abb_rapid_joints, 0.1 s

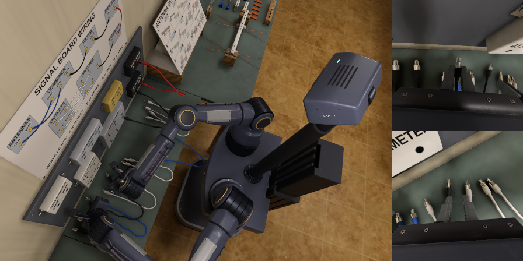R joints -33 89 42 50 -91 82 106, 530 213 853, 47 -23 -86, -43 -90 0, 22. L joints 70 68 77 91 -74 46 8, 578 345 864, 52 -35 -78, -17 -94 31, 12. Torso joints 507. Base. Camera 286 410 1985, 0 -43 -91, -94 -31 15
T_ROB_R: MoveAbsJ [-33.3,89.0,41.6,50.4,-91.1,82.1,106.2], vmax, fine, tool0;
T_ROB_R: g_MoveTo 21.7;
T_ROB_L: MoveAbsJ [70.1,68.0,76.6,90.7,-73.8,46.1,7.9], vmax, fine, tool0;
T_ROB_L: g_MoveTo 12.3;
Set_torso [507.0];
Set_base [0.0,0.0,0.0];

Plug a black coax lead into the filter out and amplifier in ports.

T_ROB_R: MoveAbsJ [-37.7,93.4,39.9,38.5,-91.4,83.4,103.4], vmax, fine, tool0;
T_ROB_L: g_MoveTo 0.3;
Set_base [0.1,0.0,0.0];
